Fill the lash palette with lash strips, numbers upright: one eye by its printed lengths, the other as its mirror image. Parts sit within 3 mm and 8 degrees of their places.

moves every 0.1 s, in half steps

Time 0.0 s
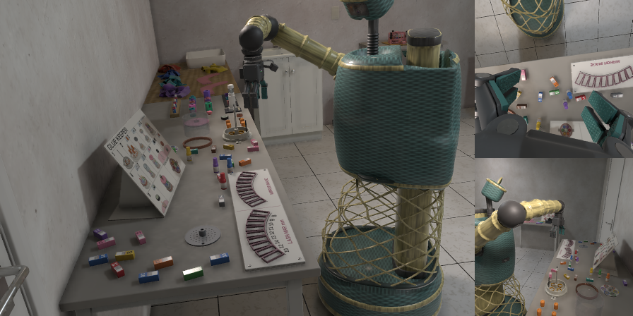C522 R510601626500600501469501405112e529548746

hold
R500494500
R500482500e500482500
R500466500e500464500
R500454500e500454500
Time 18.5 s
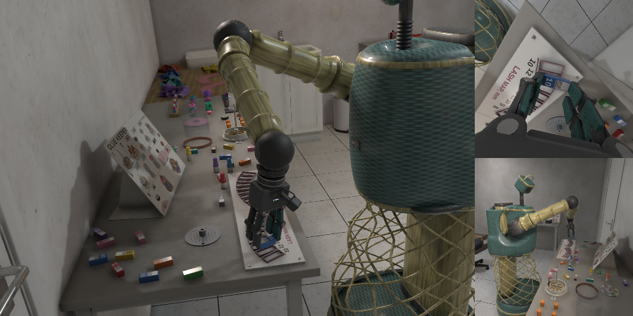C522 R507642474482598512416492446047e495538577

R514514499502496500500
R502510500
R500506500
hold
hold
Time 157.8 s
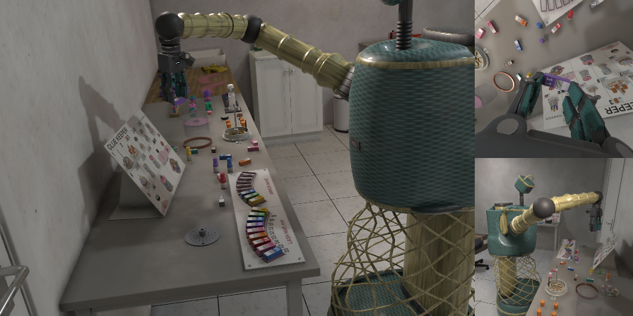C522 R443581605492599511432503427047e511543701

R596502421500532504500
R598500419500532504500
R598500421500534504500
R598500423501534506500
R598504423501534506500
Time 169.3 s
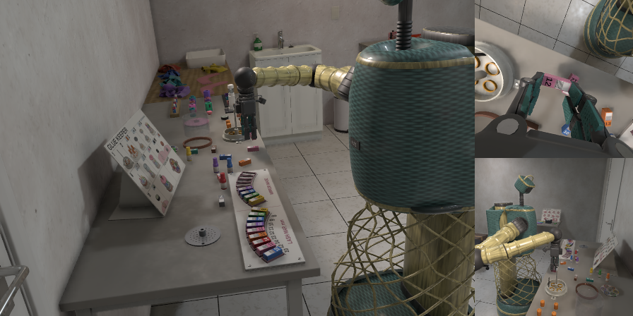C522 R500642667499600502514502401047e582606752

R492472388504556504500
R492490384503556506500
R492498386503556506500
R492500388503554506500
R492500388503554506500
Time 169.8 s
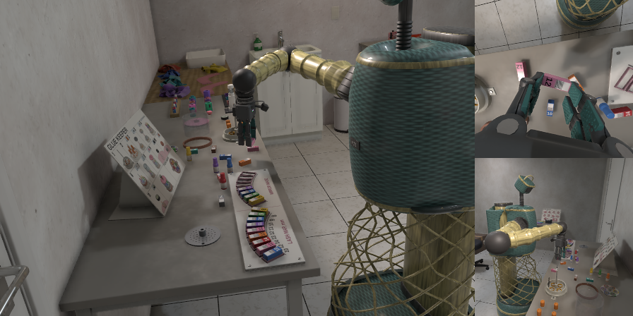C522 R497638637496600509462507408047e549581742

R492500388501556508500e379420420
R492500388501554508500e384428412
R492500390501554508500e389430399
R490500388501554510500e394434389
R490500384501556510500e398438378
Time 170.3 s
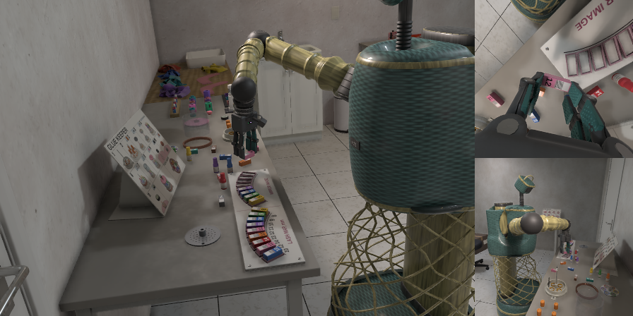C522 R495638606493599515421504439047e516560715

R490500384501556510500e408446373
R492502384499556512500e418452368
R490510390499552512500e428464371
R493528412499542510500e444482391
R496542440499528508500e459500422
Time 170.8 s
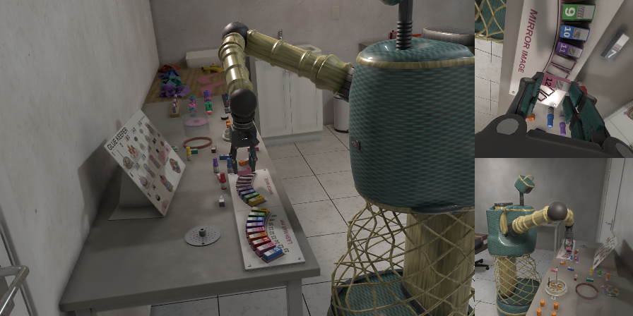C522 R493641577491598520402494483047e495548681

R497536470498514504500e475512458
R497522488498506502500
R500510498
R500506500
hold
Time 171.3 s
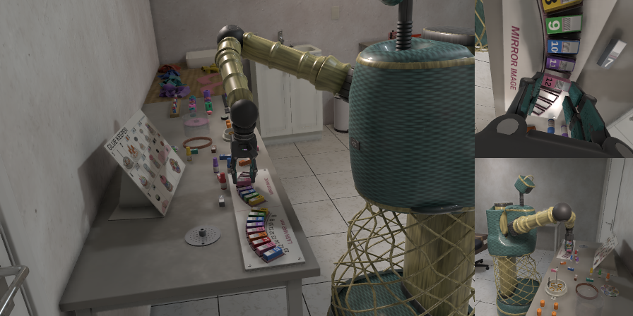C522 R493647573490598520401492490047e491550675

hold
hold
hold
R500504498498500500500
R498510498496502500500
R498510498
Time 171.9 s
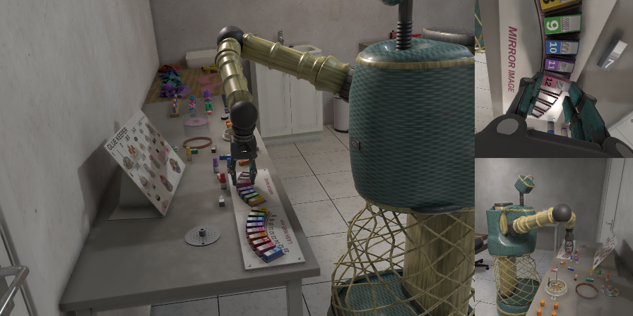C522 R492648572490598518401492491047e491551676

R500510498
R502508498
hold
R502502498
R506500495
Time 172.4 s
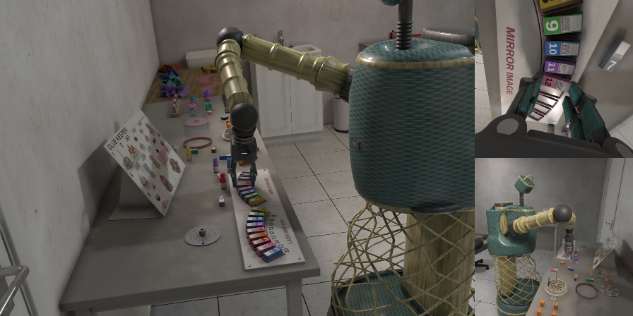C522 R492650572490598518401491491047e491552675

R506500495
R504502496
R504504496496500496500
R502506498489500495500
R500508500483500494500
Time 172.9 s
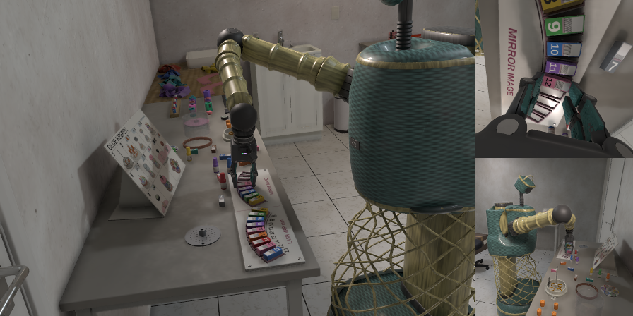C522 R493650572492599514401493491047e491553677

R498508502481500492500
R498508502481500490500
R498508502481498490500
R498506500485498494500
R498504500492500497500
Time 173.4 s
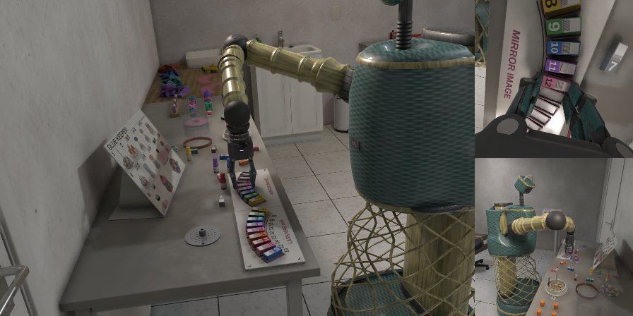C522 R492652573500600498400499490047e496560690

hold
hold
R500500500
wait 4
R500500498500500500510
R500502498500500500509
R502504498
hold
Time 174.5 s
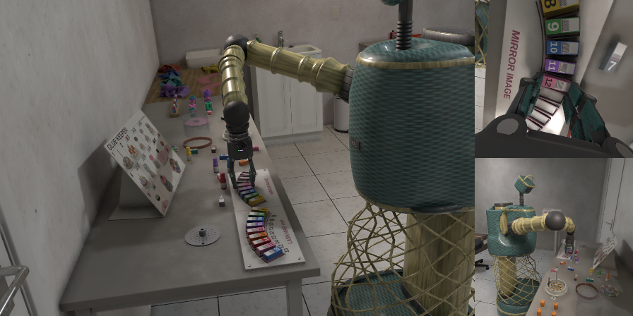C522 R492652573500600497400499491047e496561691

hold
hold
hold
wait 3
R500496500
R500488500500502500500
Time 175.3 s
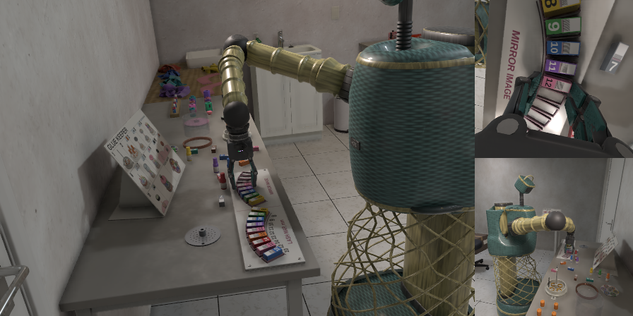C522 R492652573500600498400500491056e496561691

R501470506500510500505
R502446516502524500500
R503436530502544498500
R504444542502564498500
R503464550502578498500e542492552
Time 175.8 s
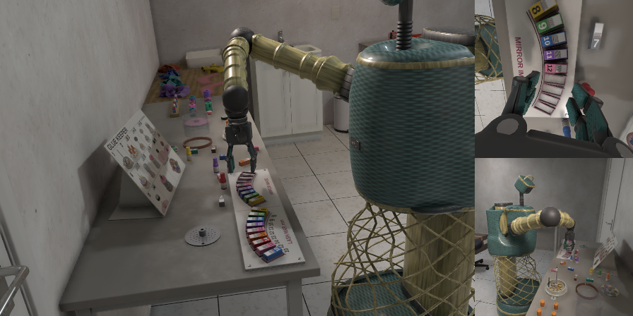C522 R493639580500600498403500523061e503554698

R504484554502584498500
R504496556502586498500
R506500558502588498500
R506500556502588498500
R504500556502586498500e543516550
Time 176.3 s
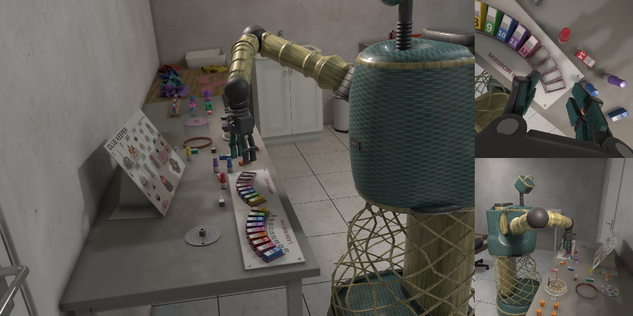C522 R494637595500600498451501587061e516556713

R504500556502586498500e543520548
R504500554502586498500e543520544
R504498554502586498500
R504500556502586498500
R504500556502586500500
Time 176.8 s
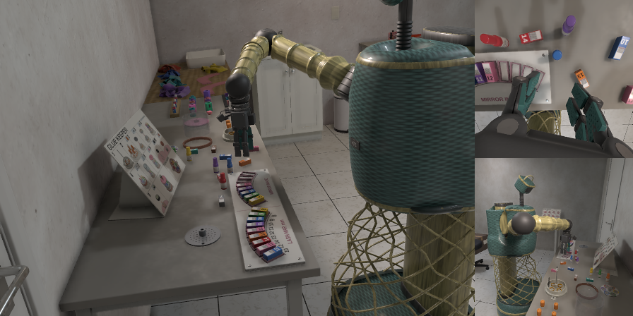C522 R494637611500600499531501595061e529562727

R506502554504584498500
R505512546502576498500
R502532536502558500500
R503540526502540500500
R501532512502520500500
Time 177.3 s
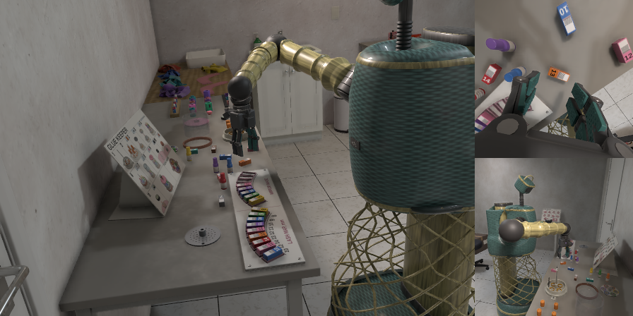C522 R495643623500600500581500559061e539570735

R500520502502506500500e496512500
R500508498
R500504500500500500500
hold
hold
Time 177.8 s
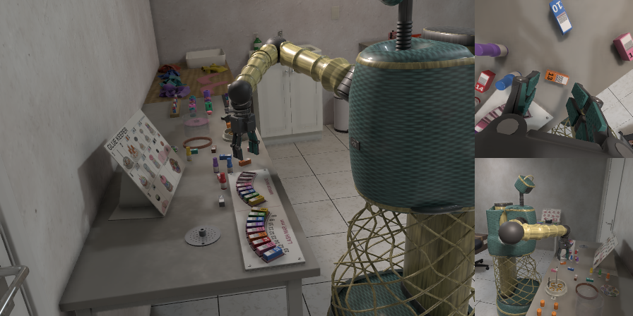C522 R495646624500600500583500556061e539572735

hold
R500506500
R500514500500502500500
R502526500
R502534502
R500528502
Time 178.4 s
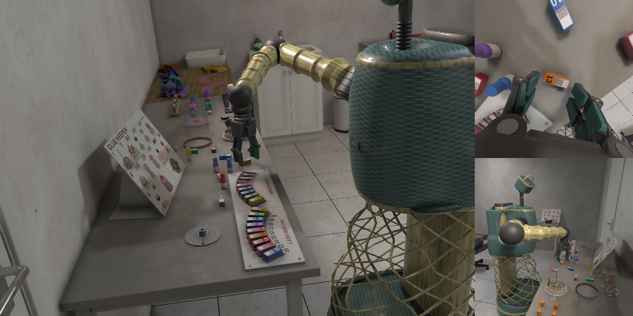C522 R495651624500600500583500556061e538573735

R500514500
hold
hold
R500500498500502500482
hold
